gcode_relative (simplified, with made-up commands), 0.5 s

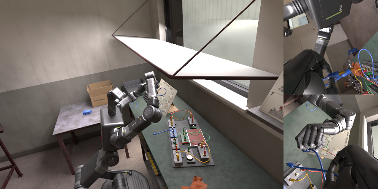R 456 15 394, 39 -7 -92, 7 100 -5, 0, tips 19 38 107, 19 51 109, 7 45 63, -10 43 55, -22 42 50. L 421 57 303, 36 -84 -41, 92 39 1, 0, tips 18 -35 106, 19 -56 108, 7 -45 63, -10 -43 56, -22 -42 50. Base. Camera 65 -1259 1025, 18 89 -42, 96 -26 -13

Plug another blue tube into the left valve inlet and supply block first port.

T1 G91 G1 X11.1 Y19.0 Z-10.8 A2.6 B2.3 C2.8 S0.0
T1 M100 (thumb) -0.2 1.7 -1.1
T1 M100 (index) -0.2 -1.1 -1.2
T2 G91 G1 X2.5 Y76.8 Z105.1 A-5.4 B-2.4 C13.9 S0.0
